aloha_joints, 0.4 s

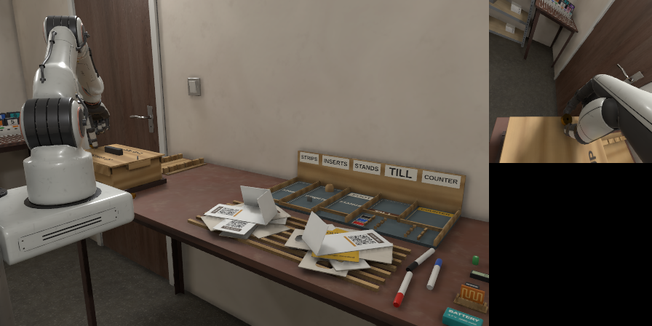R joints -55 46 72 1 29 -19, 493 670 151, 0 1 -100, 50 87 1, 6, tips 12 48 177, 30 87 179, 9 64 98, -14 59 87, -31 58 79. Torso joints 580. Base. Camera -315 -903 470, 73 63 -25, 65 -76 -2
[-0.953, 0.797, 1.261, 0.012, 0.503, -0.326, 0.04, 0.012, 0.048, 0.177, 0.030, 0.087, 0.179, 0.009, 0.064, 0.098, -0.014, 0.059, 0.087, -0.031, 0.058, 0.079, 0.580, 0.000, 0.000, 0.000]

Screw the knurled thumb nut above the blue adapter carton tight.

[-0.954, 0.797, 1.261, 0.009, 0.504, -0.323, 0.00, 0.023, 0.050, 0.176, 0.022, 0.084, 0.177, 0.009, 0.064, 0.097, -0.014, 0.059, 0.087, -0.030, 0.058, 0.079, 0.580, 0.000, 0.000, 0.000]
